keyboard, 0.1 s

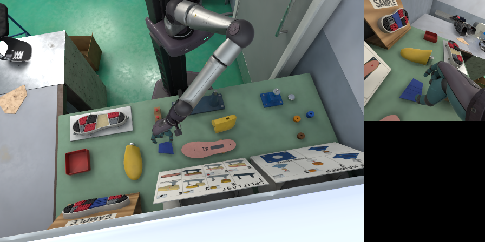R -153 1082 306, 2 94 -34, -100 0 -6, 37, tips 15 11 124, 15 82 126, 7 44 74, -10 40 66, -21 39 60. Base. Camera 1999, -5 93 35, 100 6 0

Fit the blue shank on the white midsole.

> f4
